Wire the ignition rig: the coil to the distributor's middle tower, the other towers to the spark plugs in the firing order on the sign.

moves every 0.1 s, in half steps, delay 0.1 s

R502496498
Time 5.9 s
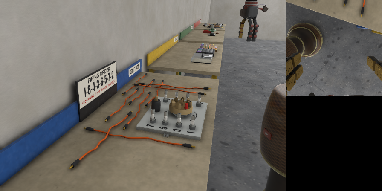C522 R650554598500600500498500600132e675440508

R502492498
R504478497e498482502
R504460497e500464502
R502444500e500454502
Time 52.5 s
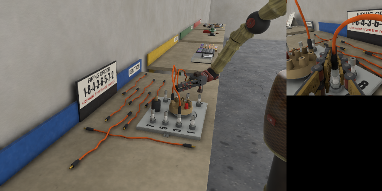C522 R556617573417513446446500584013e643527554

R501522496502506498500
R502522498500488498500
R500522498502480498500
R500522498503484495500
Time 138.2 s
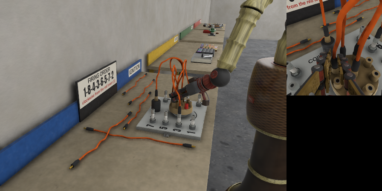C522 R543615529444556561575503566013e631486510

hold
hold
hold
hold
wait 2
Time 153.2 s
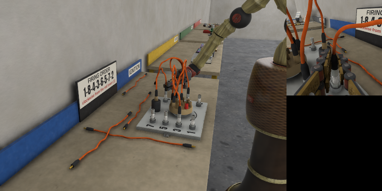C522 R539617579432516429428500569013e634523585

hold
hold
hold
hold
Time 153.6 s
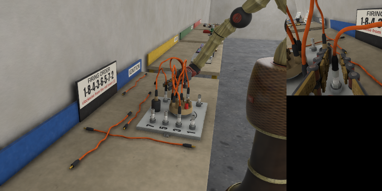C522 R540617578432515428428500569027e634523585

hold
hold
hold
R517486513
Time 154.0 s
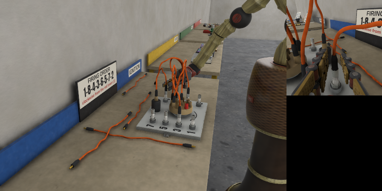C522 R539617579432515428428500569027e634523585

R533474530
R553462551504500497500
R571460561511498492500
R589468566523496481500
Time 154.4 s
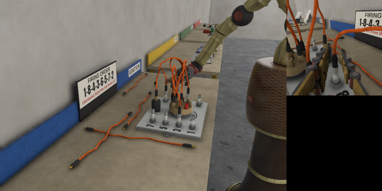C522 R545613584432516429428500569027e638520587

R595478567535494469500
R580486574544490463500
R553490583548484464500
R520496598550478466500
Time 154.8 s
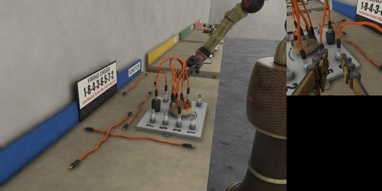C522 R564608599439543433426499567027e648502588

R493498607551474467500
R470496616551472469500
R458496618551470471500
R452492616550468474500
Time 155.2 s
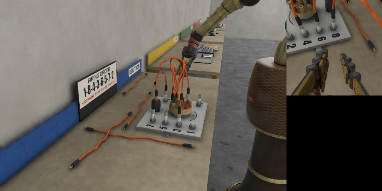C522 R563608624467579448414497550027e639496593

R447490615550466476500
R440480610549462482500
R434476599544460487500
R441492573535464491500
